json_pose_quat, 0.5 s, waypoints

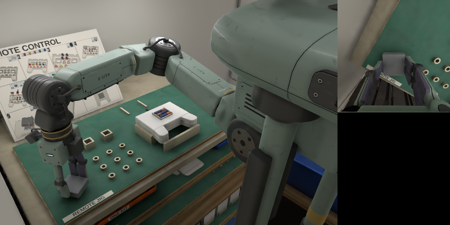R 453 387 52, 0 0 -100, 68 -73 0, 52. Base. Camera -83 432 551, 72 -44 -53, -53 -85 -1
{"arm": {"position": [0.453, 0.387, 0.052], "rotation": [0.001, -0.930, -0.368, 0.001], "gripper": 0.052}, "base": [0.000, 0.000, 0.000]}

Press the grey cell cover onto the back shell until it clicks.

{"arm": {"position": [0.510, 0.216, 0.097], "rotation": [-0.034, -0.811, -0.585, 0.003], "gripper": 0.043}}
